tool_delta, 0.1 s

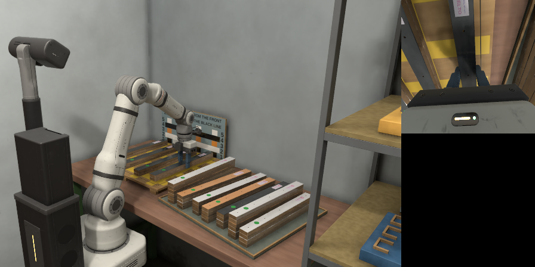R -61 637 1555, 0 100 -1, 76 0 -65, 34. Base. Camera 694, 1 30 95, 100 -2 0

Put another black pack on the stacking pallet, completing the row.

R500500508500500500467 B500500500
